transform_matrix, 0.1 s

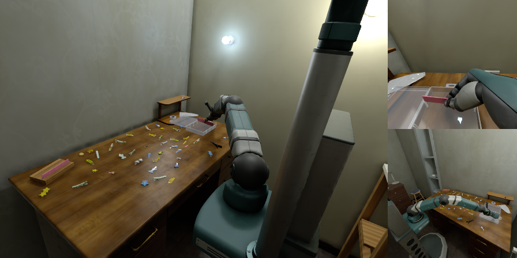R 574 -663 797, 70 -6 -71, -19 -98 -11, 0, tips 14 39 125, 17 52 126, 5 41 64. Base. Camera -67 573 1342, 47 -79 -41, -84 -54 8
matrix: 0.683 -0.191 0.705 0.574 -0.212 -0.975 -0.058 -0.663 0.699 -0.110 -0.707 0.797; gripper: 0.000; thumb: 0.014 0.039 0.125; index: 0.017 0.052 0.126; middle: 0.005 0.041 0.064
base: 0.000 0.000 0.000

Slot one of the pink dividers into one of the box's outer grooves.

matrix: 0.683 -0.191 0.705 0.573 -0.212 -0.975 -0.058 -0.662 0.699 -0.110 -0.707 0.795; thumb: 0.015 0.043 0.124; index: 0.017 0.049 0.125; middle: 0.005 0.040 0.064
